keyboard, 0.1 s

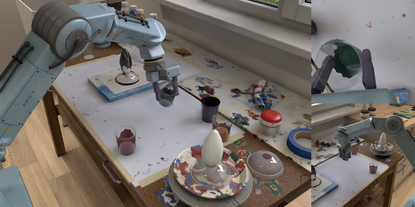R 5 508 840, 16 95 -27, -88 1 -47, 54. Base. Camera 604, -1 54 84, 100 2 0

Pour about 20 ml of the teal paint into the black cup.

> a22 f1 s7 k3 e2 l1 x4
